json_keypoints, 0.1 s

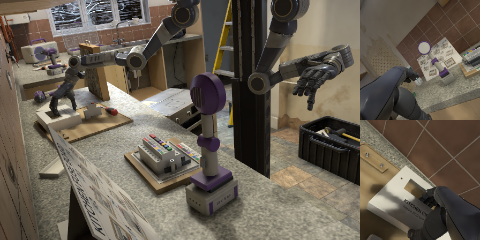R 376 -755 967, 0 0 -100, 93 -37 0, 63, tips 15 8 124, 21 86 125, 4 86 125, -12 88 122, -27 83 109. L 317 308 1091, 62 -17 -77, -74 21 -64, 96, tips 15 12 123, 21 -106 124, 4 -106 125, -13 -107 122, -28 -104 102. Base. Camera 1220 451 1402, -78 -51 -37, -51 85 -10
{"right": {"points": [376.5, -754.9, 1086.9, 337.7, -739.4, 967.0, 414.8, -770.3, 966.8], "thumb": [15.4, 7.8, 124.5], "index": [21.0, 86.1, 125.4], "middle": [4.1, 85.5, 125.1], "ring": [-12.5, 87.8, 121.8], "little": [-27.4, 82.6, 109.1]}, "left": {"points": [242.4, 328.7, 1182.5, 274.2, 320.3, 1053.3, 359.6, 296.3, 1127.9], "thumb": [15.1, 12.0, 123.1], "index": [21.1, -105.7, 124.2], "middle": [4.0, -106.2, 125.3], "ring": [-12.5, -106.9, 121.5], "little": [-28.1, -104.4, 102.2]}, "base": [0.0, 0.0, 0.000]}

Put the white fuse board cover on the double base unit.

{"right": {"points": [376.3, -755.0, 1114.0, 345.1, -742.6, 993.9, 408.4, -768.1, 994.2], "thumb": [15.5, 22.0, 123.9], "index": [20.9, 78.5, 125.4], "middle": [4.1, 80.8, 124.4], "ring": [-12.3, 85.4, 121.8], "little": [-27.4, 83.2, 109.1]}, "left": {"points": [242.1, 328.9, 1182.4, 274.0, 320.6, 1053.3, 359.4, 296.6, 1127.9]}, "base": [-0.1, -0.1, 0.000]}
